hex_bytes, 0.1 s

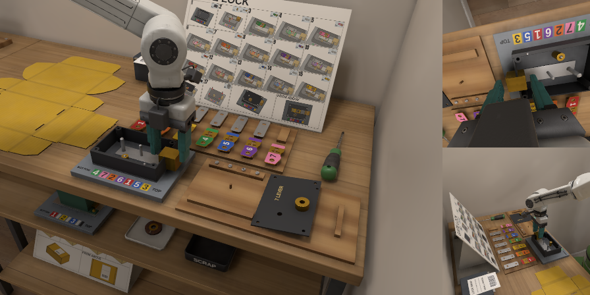R -87 459 601, 0 100 0, -94 0 35, 54. Base. Camera 1368, 2 60 80, 100 -4 0

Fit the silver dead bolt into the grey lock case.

7FA7FC8178008008006DF800800800
